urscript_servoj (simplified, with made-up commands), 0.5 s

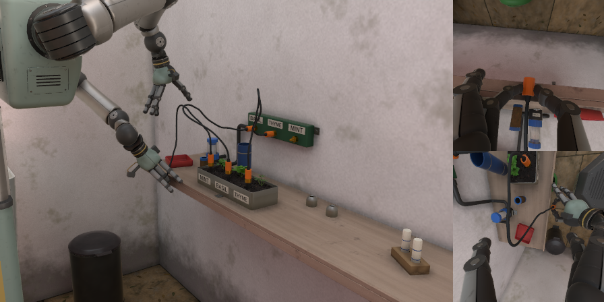R joints 113 -16 -110 75 -69 12 -3, 542 160 1100, 27 2 -96, -96 -10 -27, 126, tips 0 -76 145, 23 103 129, 0 73 147, -23 103 129. L joints 49 45 -98 111 -15 -62 20, 494 145 821, 59 -4 -81, 1 100 -4, 12, tips 0 16 144, 23 -78 145, 0 -14 146, -23 -89 140. Torso joints 837. Base. Camera -209 -1298 1349, 54 80 -25, 83 -56 1
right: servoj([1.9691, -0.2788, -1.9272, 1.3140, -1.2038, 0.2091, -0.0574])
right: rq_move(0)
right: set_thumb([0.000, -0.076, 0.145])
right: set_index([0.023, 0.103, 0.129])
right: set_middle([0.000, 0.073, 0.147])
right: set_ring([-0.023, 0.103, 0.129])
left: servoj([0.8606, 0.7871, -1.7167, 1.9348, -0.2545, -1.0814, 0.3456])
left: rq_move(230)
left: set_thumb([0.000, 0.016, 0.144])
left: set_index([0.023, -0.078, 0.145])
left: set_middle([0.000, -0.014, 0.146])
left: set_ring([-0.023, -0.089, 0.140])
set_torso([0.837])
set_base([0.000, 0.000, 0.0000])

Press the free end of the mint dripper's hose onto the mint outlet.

right: servoj([2.1601, -0.2636, -1.8790, 1.3302, -1.2422, 0.3834, -0.0561])
right: set_middle([0.000, 0.074, 0.147])
right: set_ring([-0.023, 0.102, 0.129])
left: servoj([0.8089, 0.8577, -1.4614, 2.0948, -0.6736, -1.1405, 0.5134])
left: rq_move(254)
left: set_thumb([0.000, -0.010, 0.130])
left: set_middle([0.000, 0.026, 0.120])
left: set_ring([-0.023, -0.089, 0.139])
set_torso([0.838])
set_base([0.000, 0.000, 0.0003])
